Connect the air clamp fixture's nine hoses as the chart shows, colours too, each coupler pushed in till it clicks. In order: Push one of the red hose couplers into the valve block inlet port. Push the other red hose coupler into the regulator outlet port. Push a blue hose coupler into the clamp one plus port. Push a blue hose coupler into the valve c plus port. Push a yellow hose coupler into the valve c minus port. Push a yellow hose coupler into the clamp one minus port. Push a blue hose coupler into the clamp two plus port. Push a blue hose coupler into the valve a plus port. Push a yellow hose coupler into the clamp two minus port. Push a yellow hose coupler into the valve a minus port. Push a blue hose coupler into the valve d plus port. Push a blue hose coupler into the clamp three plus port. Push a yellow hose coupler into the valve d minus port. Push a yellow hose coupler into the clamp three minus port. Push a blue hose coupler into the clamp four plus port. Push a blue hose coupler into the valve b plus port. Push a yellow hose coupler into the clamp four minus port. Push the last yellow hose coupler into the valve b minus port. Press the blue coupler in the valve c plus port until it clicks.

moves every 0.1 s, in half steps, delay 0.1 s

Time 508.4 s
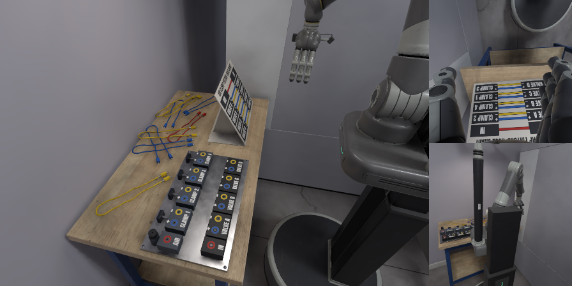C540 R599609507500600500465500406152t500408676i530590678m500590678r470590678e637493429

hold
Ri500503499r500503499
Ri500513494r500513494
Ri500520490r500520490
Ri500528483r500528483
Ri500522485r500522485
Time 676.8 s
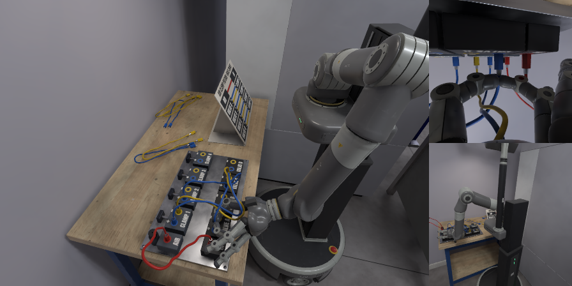C540 R496662345406535498500494400000t500486659i530608671m500506661r470595676e588544357

Rt500495500i500511492m500508498r500522488
R500514500t500491499m500515499r500517490
Rt500490500i500510493m500516500r500514490
Ri500505496m500512502r500506495
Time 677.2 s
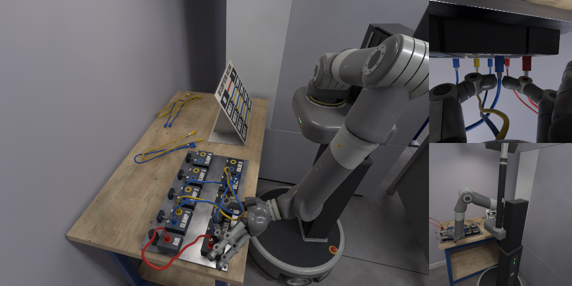C540 R496664346407536497501495400011t500481658i530616664m500515659r470615665e587544356

Rt500497500i500506495m500503501
Ri500506495r500505496
Rr500505496
Rt500501500r500505496
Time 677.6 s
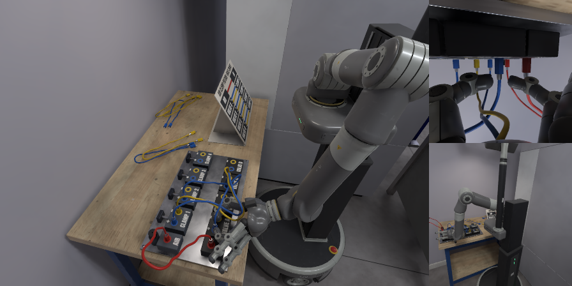C540 R496664346407536497501495400022t500476657i530623659m500522660r470620661e587545356

Rr500503497
hold
hold
R506496500
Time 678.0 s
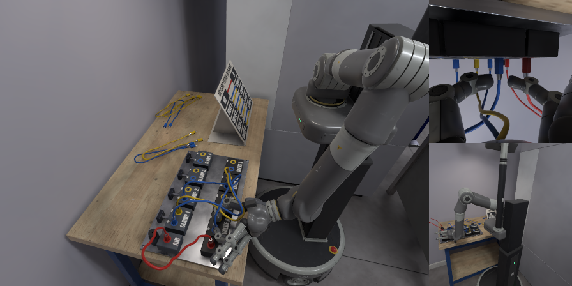C540 R496664346407536497501495400021t500477657i530624658m500521660r470624658e587545356

R515492501
R528486501
R539482502
R552476499
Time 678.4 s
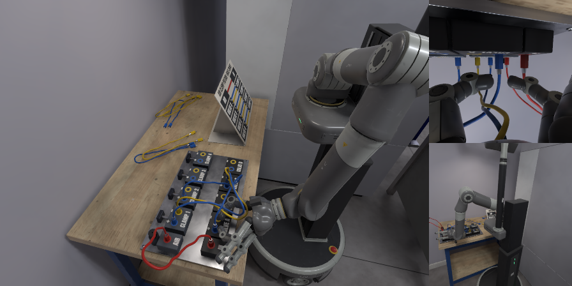C540 R500662346407536497501495400021t500477657i530624658m500521660r470624657e589543357

R565472499
R575468495
R580464493
R580454492500504500500
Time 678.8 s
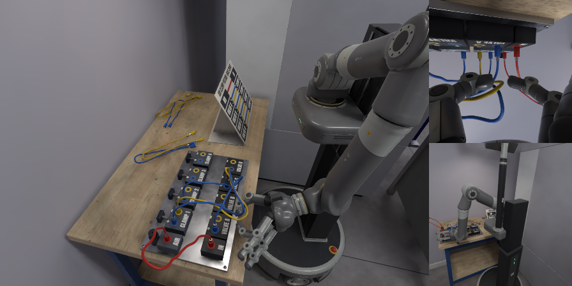C540 R516655345407536497501494400021t500477657i530624658m500521660r470624657e597535360

R571444490500510500500
R551424493497520499500
R528406497496528495500
R509392501494536494500
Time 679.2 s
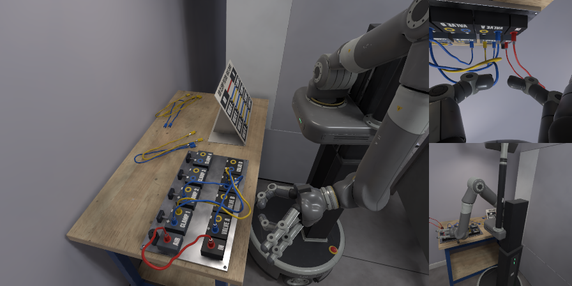C540 R528643343407537503494493400021t500477658i530624658m500521660r470625657e605523367

R496384508492542494500
R486396522491544493500
R478414539491544493500
R465442565491542493500
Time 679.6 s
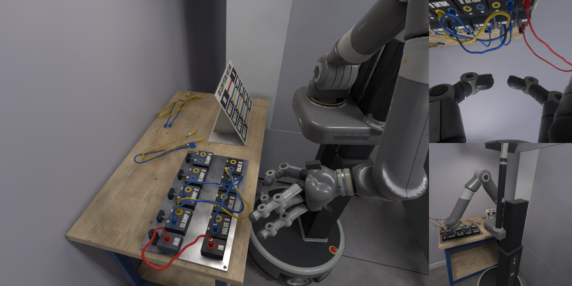C540 R529618347415544530462488408021t500477658i530624658m500521660r470625657e602509382

R457468585490542495500
R452486601490540495500
R450494606489538493500
R449498611487538494500e471482538
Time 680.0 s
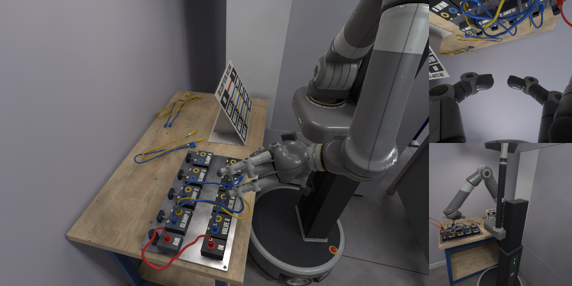C540 R520612367430551550436484425021t500477658i530624658m500521660r470625657e595502391

R451498610485538494500
R452498607486538496500
R451498610486538496500
R449498611485536494500
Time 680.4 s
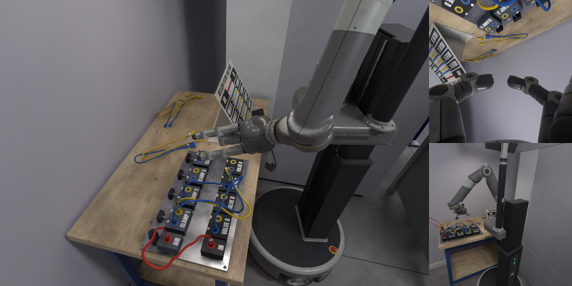C540 R509611392448559562416480449021t500477658i530624658m500521660r470625657e588498400

R451496610484536495500
R452496612484536497500
R451496610483534500500
R449498611483534500500
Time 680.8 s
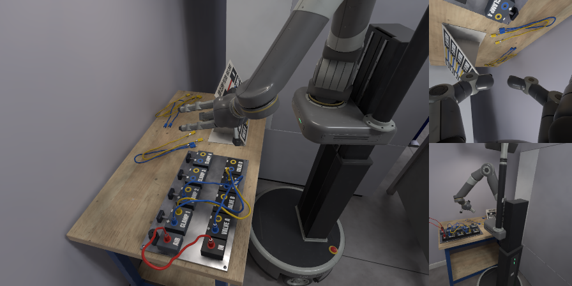C540 R498611417469568566405479477021t500477658i530624658m500521660r470625657e581496409

R452498612483534500500
R452498612482534502500
R452496612482534502500
R452496614482534502500
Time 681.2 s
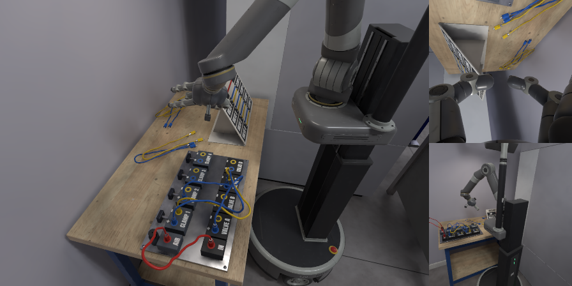C540 R488611442486577562403477506021t500477658i530624658m500521660r470625657e574495417

R451500610482532504500
R454508607481532507500
R460518598482532508500
R467544581482532508500
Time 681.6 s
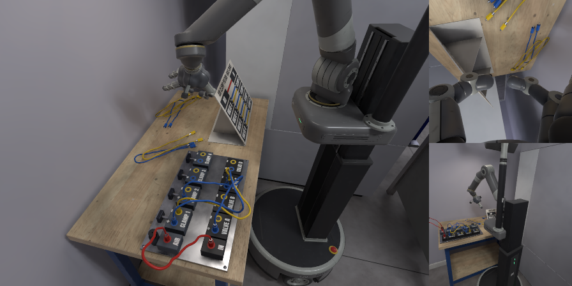C540 R478612466499585552409478534021t500477658i530624658m500521660r470625657e563498423

R473572562482532508500
R478596548482532510500
R485608537483532512500
R488614534482532515500
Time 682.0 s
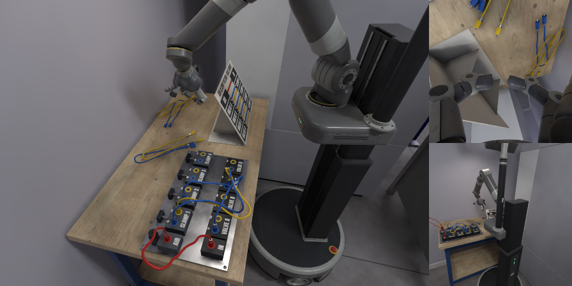C540 R472630479506592540422479559021t500477658i530624658m500521660r470625657e547506429

R490616531482530515500
R489614529484530514500
R489610525486528513500
R495598521487522513500
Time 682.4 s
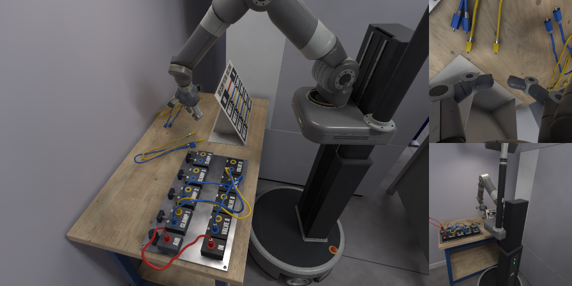C540 R470655486505596527441481579021t500477658i530624658m500521660r470625657e532518437

R496580514491514511500
R498554505496508508500
R501530497497502503500
R501512496
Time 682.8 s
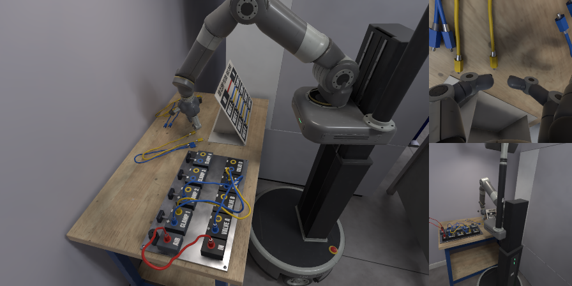C540 R469670489503598522450482585021t500477658i530624658m500521660r470625657e524528443

R501504497
hold
hold
hold
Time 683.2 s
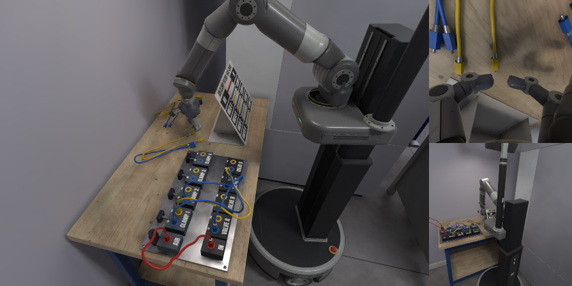C540 R469672489502598521450483585021t500477658i530624658m500521660r470625657e524529444

hold
R486512490500496500500t500504500m500495500
R469526479500494500500
R464534476502492499500t500504500m500495500
R470534481500492500500t500500499m500498499
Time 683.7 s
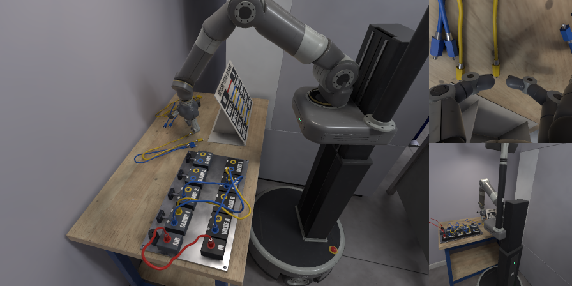C540 R465674486502598521448483584016t500479658i530624658m500518660r470625657e522532443

R483532489501496502500t500505497i500498502m500491495r500495504
R492528496t500499500i500500499m500498499r500500501
R499520498t500504499i500498502m500492497r500496503
R500512500t500500502i500502498m500504503r500503498
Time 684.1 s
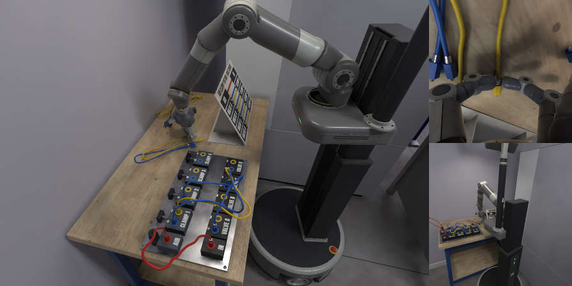C540 R461681484501598522445482582007t500482656i530623658m500513658r470622659e518538442

hold
hold
Ri500503497m500502501
hold
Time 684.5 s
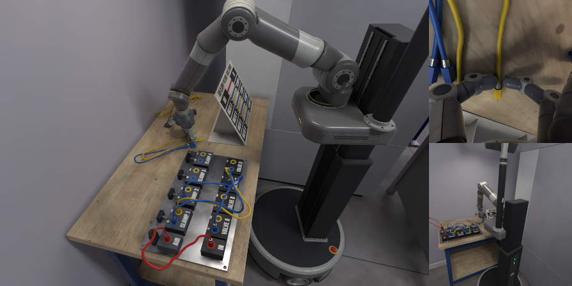C540 R461683484500598522445482582009t500483657i530622660m500515660r470625657e517539442

Rt500504501i500503497m500496500
Rt500505501m500495500
Rm500495500
Rt500504500m500495500
Rt500504500m500495500
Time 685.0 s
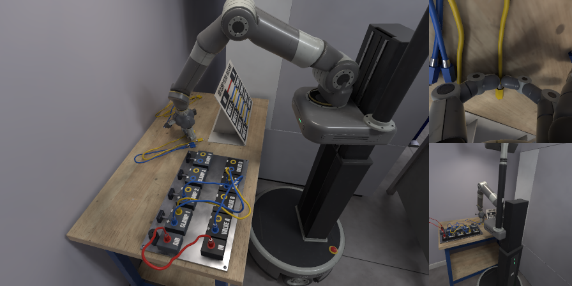C540 R461683484500598522445482582001t500487658i530621660m500511660r470624657e517539442

Rt500504500m500494500
Rt500501499m500498499
Rt500508495i500501499m500487492r500498501
Rt500514490i500498502m500477484r500495504
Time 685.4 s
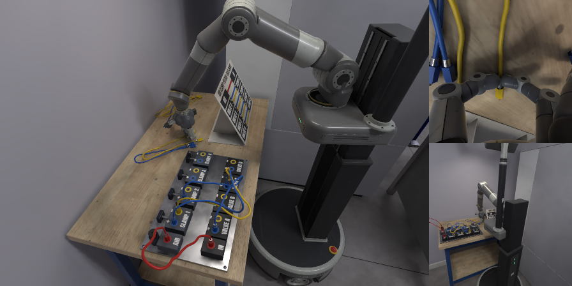C540 R461683484500598522445482582000t500487659i530621660m500510662r470624658e518539442

R500496500t500518487i500494505m500471479r500492507
R500490500i500492506r500493506
R500482500t500518487i500492506r500494504
R500474500t500517488i500493505m500474481r500494504
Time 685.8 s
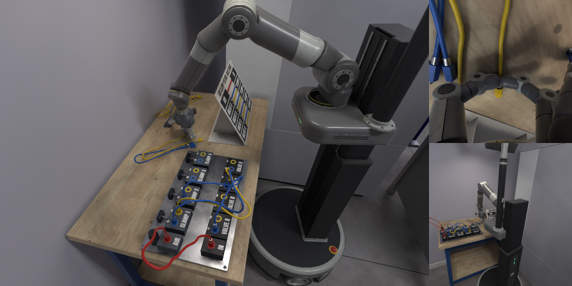C540 R461682484500598522445482582000t500488659i530616665m500509661r470615665e518538442

R500466500t500514491i500492505m500478486r500495503
R500462500t500511493i500492505m500483490r500498501
R500468500t500509494m500485491r500502499
R500476500t500510494i500495503
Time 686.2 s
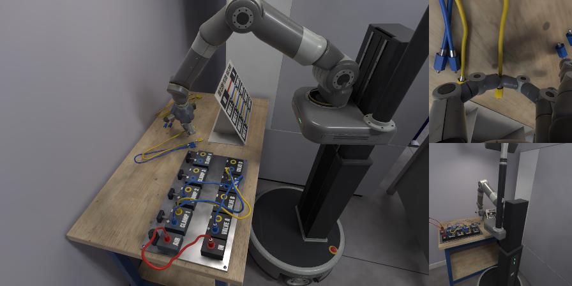C540 R461674484500598522445482582000t500487659i530605672m500509661r470602674e521534441

Rr500506496
R500496500i500498501
hold
hold
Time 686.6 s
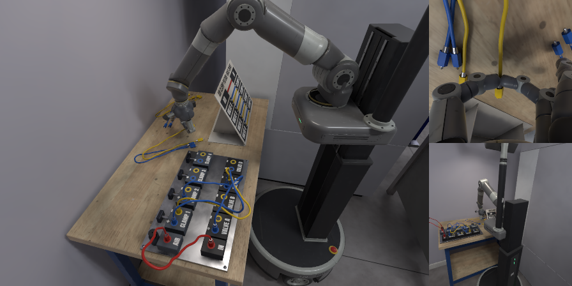C540 R461672483500598522445482582000t500487659i530601674m500509661r470604673e522532441

R485496486505494509500i500499500
R466490469509488520500
R453482451513482531500t500511492i500499500m500482488
R444480443514478540500t500511493i500497501m500483489
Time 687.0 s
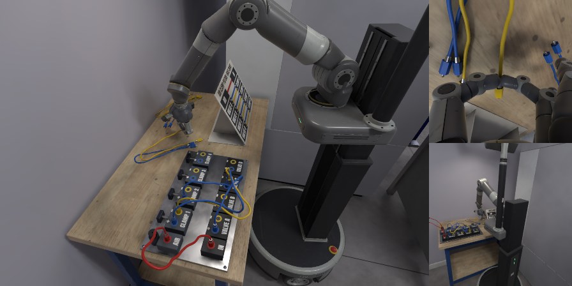C540 R456670479489596526443473577000t500487659i530600674m500509661r470603673e523530437

R441478438511474543500t500512492i500496501m500481487
R444478435505472545500t500514491i500496502m500478486
R454478429498470543500t500516489i500497501m500476483
R464478426493468541500t500517488m500474481
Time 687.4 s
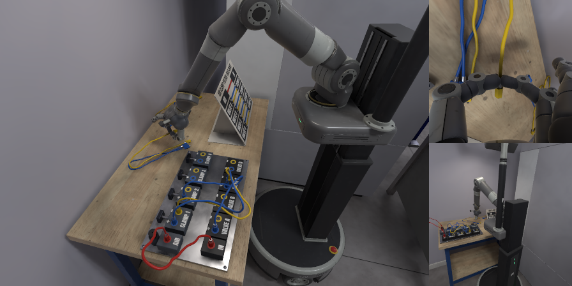C540 R444666467459587527441452565000t500487659i530596675m500509661r470603673e527527425

R469478424488464538500t500519487m500472479
R476478419483462536500
R478476419477460531500
R478476419473458526500e490502594
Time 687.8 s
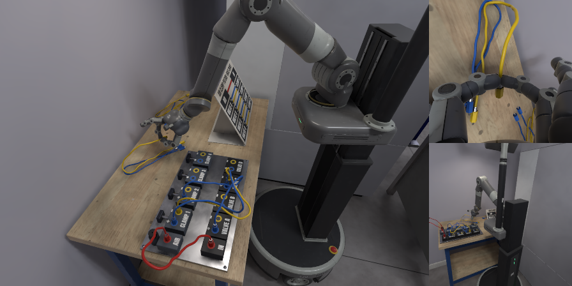C540 R436660447429571502441439553000t500488659i530594676m500509661r470603673e528524432

R480476422471458521500
R482478424469456515500m500471479
R490478427469454509500
R501480434470452504500e489532586
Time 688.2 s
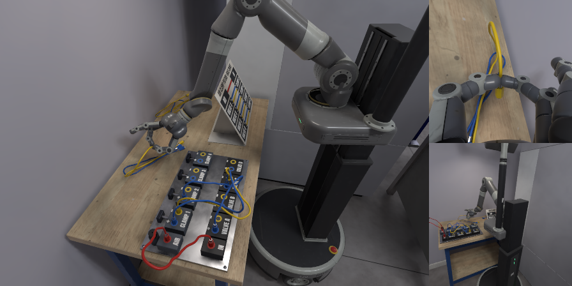C540 R432656431425559470435440546000t500488659i530594676m500509661r470603673e526526450

R520484440470452500500e491534571
R538488445471452495500e490534558
R551488451473450490500e490534544
R558490455476450487500e489532529
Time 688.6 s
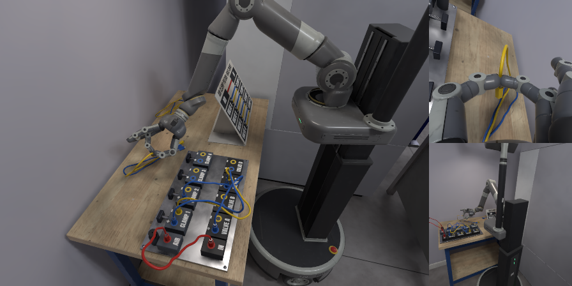C540 R437651415445547431419450530000t500488659i530594676m500509661r470603673e524532465

R558492455480452484500
R558494453483450481500
R558494453486450477500
R556492453490450476500t500519486
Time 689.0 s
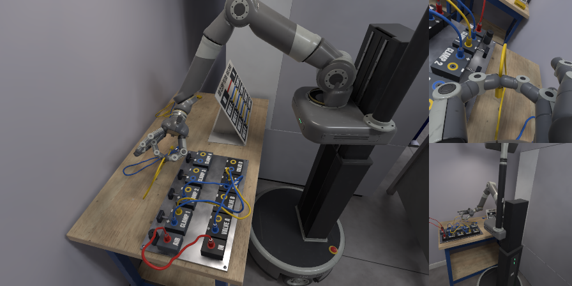C540 R451649404480541411407464504000t500488659i530594676m500509661r470603673e522538468

R555492451493452475500
R555492451497452473500
R551494453502454474500
R548498454504456475500
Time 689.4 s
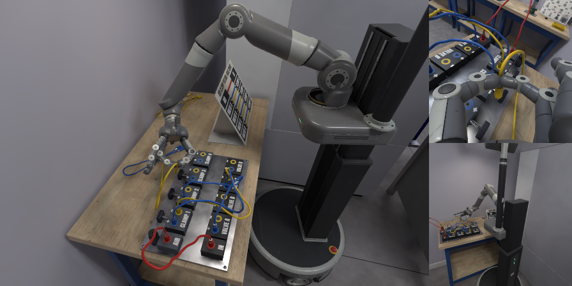C540 R464647393520538410406482471000t500488659i530594676m500508661r470603673e516546463

R541510458504466480500
R533522466502476487500
R521528476500488494500
R511530483499496498500t500518487m500473480
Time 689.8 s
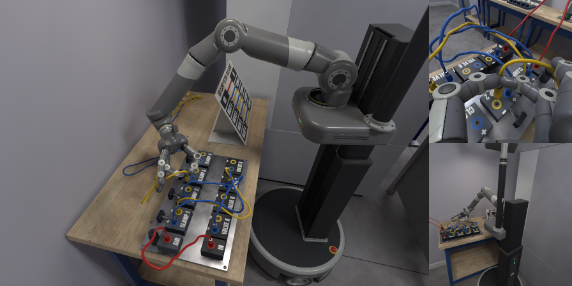C540 R473650385545536418413495450000t500488659i530594676m500508661r470603673e512555455

R507524491t500515490i500497501m500478485r500503498
R504516494t500511492i500495502m500483489r500502499
Rt500510493i500497501m500485491r500503498
Ri500501500r500504497
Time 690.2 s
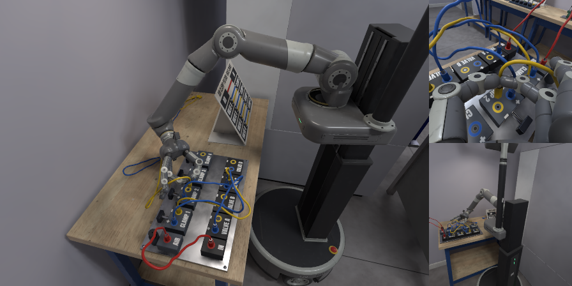C540 R474655383546536418414495450000t500488660i530591677m500508661r470603674e510559453

hold
Rr500504497
Ri500501500r500506496
hold
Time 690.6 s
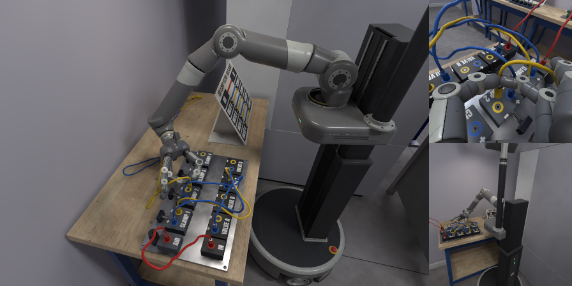C540 R474655383545536418414495450000t500488660i530593677m500508661r470601675e510559453

R498502501
R495508504
R492514507
R491516510
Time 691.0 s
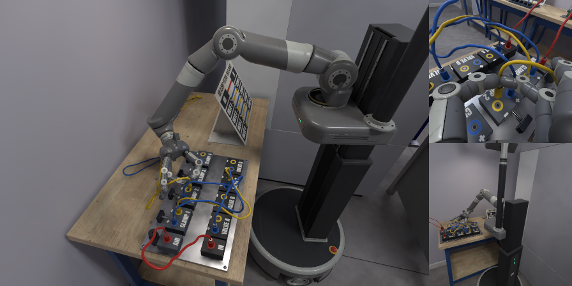C540 R473656384545536418414495450000t500488660i530594677m500508661r470602674e510560453

R494516506
R497512503
R498508501
R500508500
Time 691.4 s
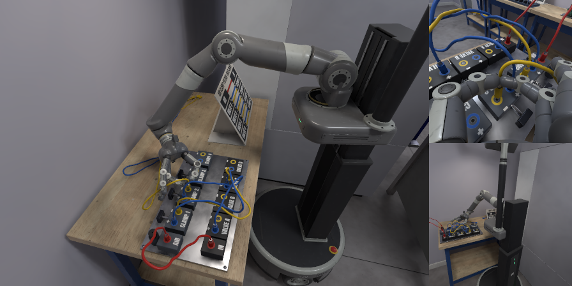C540 R472659385545536418414495450000t500488660i530594677m500508661r470603674e509564454

R502508499
R502506499
R499506503
R496504508t500511493m500484490
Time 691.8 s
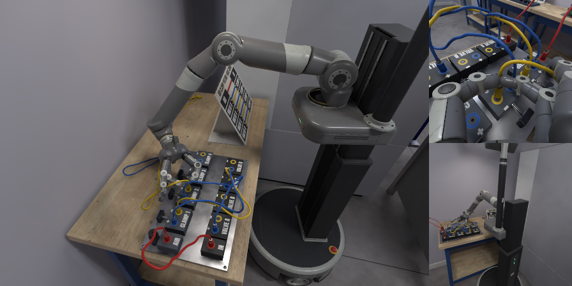C540 R472660385545536418414495450000t500488660i530594677m500508661r470603674e509565454

R494504513t500513491m500481487
R491506516t500515490m500478485
R493510515t500517489m500476483
R495514510t500518487m500474481
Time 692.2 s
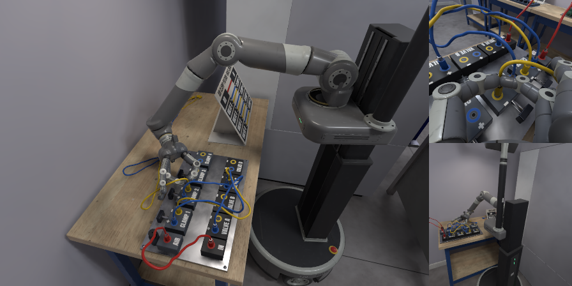C540 R471661387545536418414495450000t500488660i530594677m500508661r470603674e509566454

R498518505t500519486m500472479
R499520503
R500520500
R500516500
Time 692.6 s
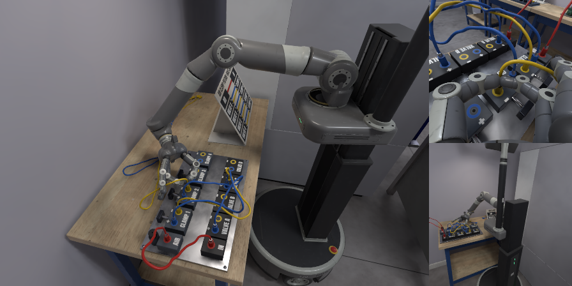C540 R471662388545536418414494450000t500488660i530594677m500508661r470603674e508568455

hold
hold
Rt500518487i500502499m500473480r500503498
Rt500509492i500512494m500485488r500508495
Rt500495498i500521487m500503496r500515490
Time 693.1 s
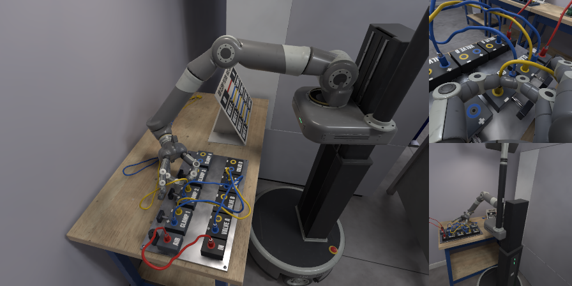C540 R471662388545536418414494450000t500488660i530595677m500508661r470602674e508568455

Rt500489499i500522486m500512499r500522483
Rt500488500i500517488m500514500r500516487
Rt500488501i500511492m500512502
R503514508t500489503i500507494m500504501r500508493
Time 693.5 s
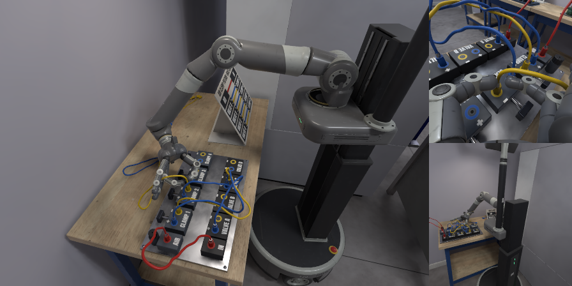C540 R470662387545536418414494450014t500482655i530619661m500519659r470619662e508568454

Rt500489503r500505496
Rt500495502r500505496
Rt500501500r500501499
Rt500504500
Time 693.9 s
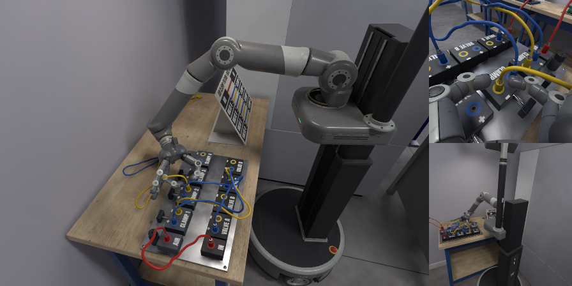C540 R471664388545536418414495450025t500473658i530624657m500522660r470625657e508569455

R499498498r500501499
hold
hold
R498498505
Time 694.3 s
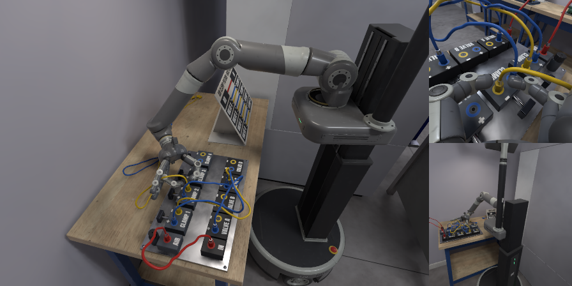C540 R471664388545536418414495450022t500476658i530625657m500521660r470623658e508569455

R494496513
R491492524
R488488534
R487486547
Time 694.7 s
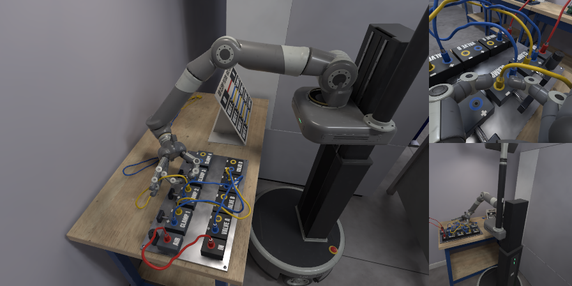C540 R469663391545536418414495450022t500476658i530625657m500521660r470623658e508569456

R489484559
R492484570
R495482578500498500500
R497478577499496504500e512492540
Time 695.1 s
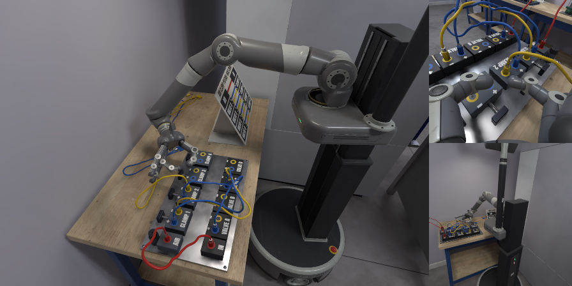C540 R467659405545536418414495450021t500477658i530625657m500521660r470623658e510569462

R494472568499492511500e512488534
R489462548501484521500e509476514
R484454529502478531500
R482446515502472537500
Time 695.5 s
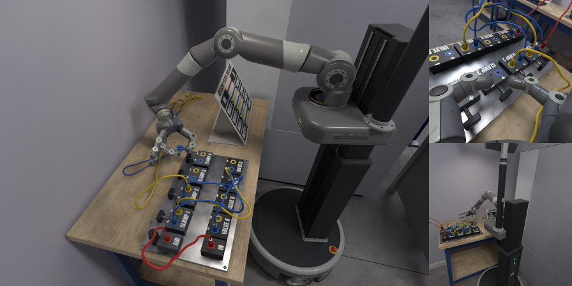C540 R465652419547542422419484443021t500476658i530625657m500521660r470623658e512565469

R480442509500470538500
R475442508500468538500
R474448511502466537500
R470458512502464537500
